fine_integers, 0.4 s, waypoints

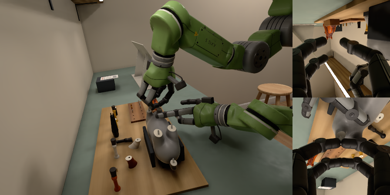R 576 -224 123, 13 -34 -93, 93 37 0, 0, tips 19 -7 130, 18 7 130, -18 5 129, -18 -5 129. L 494 -216 79, 37 -90 -22, 93 36 7, 21, tips 18 4 145, 18 -33 147, -18 -33 146, -18 107 125. Base. Camera 733 260 359, -24 -89 -38, -94 31 -12
57618,-22376,12291,15878,23335,-3000,0,1930,-737,12989,1842,737,13017,-1842,534,12866,-1842,-484,12894,49398,-21572,7933,10937,15069,-7817,2123,1843,434,14506,1842,-3289,14677,-1842,-3280,14649,-1842,10687,12495,0,0,0

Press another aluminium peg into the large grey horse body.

57635,-22341,11379,15887,23343,-3016,0,1876,1241,11396,1842,-2269,10461,-1842,-2113,10609,-1842,2181,10528,49198,-21427,6692,10562,15587,-8391,2167,1843,480,14528,1842,-3299,14671,-1842,-3311,14668,-1842,10650,12530,-19,-17,1
